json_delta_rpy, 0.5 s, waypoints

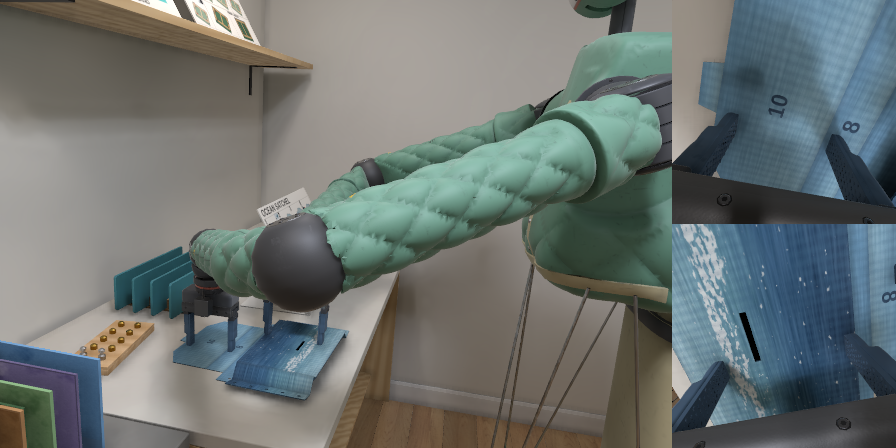R 637 98 45, 3 0 -100, 100 -6 3, 110. L 812 135 14, 0 0 -100, -100 0 0, 84. Base. Camera 357 1085 517, 19 -96 -22, -98 -21 5

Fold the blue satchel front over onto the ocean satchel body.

{"right": {"position": {"x": 18.7, "y": -1.9, "z": -1.9}, "rotation": {"roll": -0.1, "pitch": -0.8, "yaw": -0.1}}, "left": {"position": {"x": -0.9, "y": 0.8, "z": -4.5}, "rotation": {"roll": 0.4, "pitch": 0.0, "yaw": 0.0}}}
